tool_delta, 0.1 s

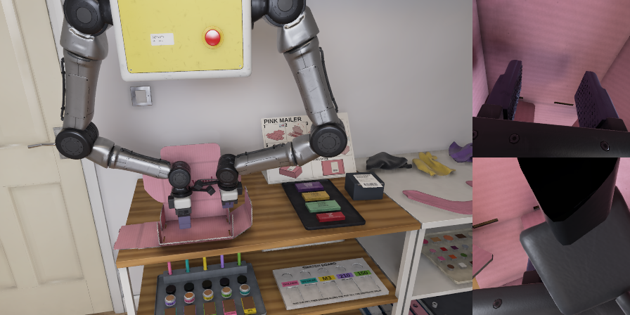R -50 597 1054, -6 94 34, -15 -34 93, 0. L -199 629 1010, 0 100 0, 16 0 -99, 58. Base. Camera 677, -1 37 93, 100 3 0

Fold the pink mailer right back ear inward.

R499500503500500500501 L494504455500500500498 B500500500
